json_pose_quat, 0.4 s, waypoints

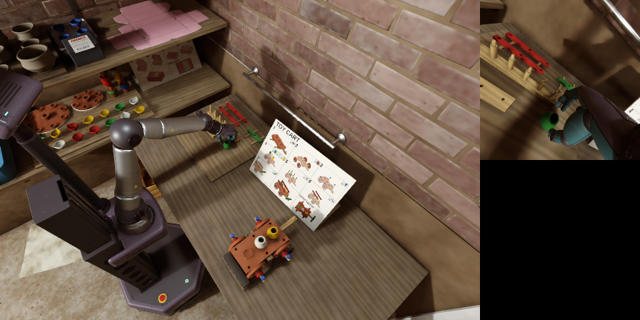R 599 116 882, 0 0 -100, 100 1 0, 44, tips 15 17 125, 24 76 125, 7 76 125, -10 40 66, -22 39 59. Base. Camera 169 -610 1865, 34 48 -81, 81 -58 -1
{"arm": {"position": [0.599, 0.116, 0.882], "rotation": [0.002, 0.705, 0.709, 0.000], "gripper": 0.044, "thumb": [0.015, 0.017, 0.125], "index": [0.024, 0.076, 0.125], "middle": [0.007, 0.076, 0.125], "ring": [-0.010, 0.040, 0.066], "little": [-0.022, 0.039, 0.059]}, "base": [0.000, 0.000, 0.000]}

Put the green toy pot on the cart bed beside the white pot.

{"arm": {"position": [0.600, 0.116, 0.859], "middle": [0.007, 0.077, 0.125], "little": [-0.021, 0.039, 0.059]}}
